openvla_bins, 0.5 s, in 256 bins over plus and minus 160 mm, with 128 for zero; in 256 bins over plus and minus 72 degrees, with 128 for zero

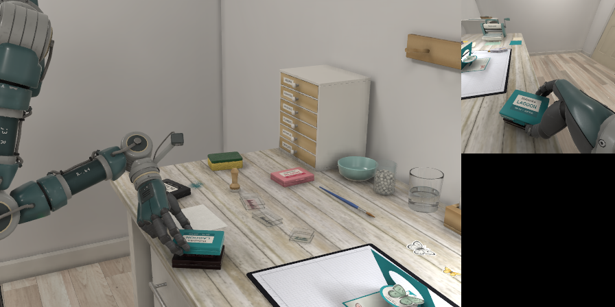R -93 174 1175, 58 80 17, -11 28 -95, 67, tips 15 7 124, 23 89 125, 6 89 125, -10 43 56, -22 42 51. Camera 605, -1 -94 -33

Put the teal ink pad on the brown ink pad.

128 132 129 128 128 128 138 127 128 128 128 128 128 128 128 128 128 128 128 128 128 128
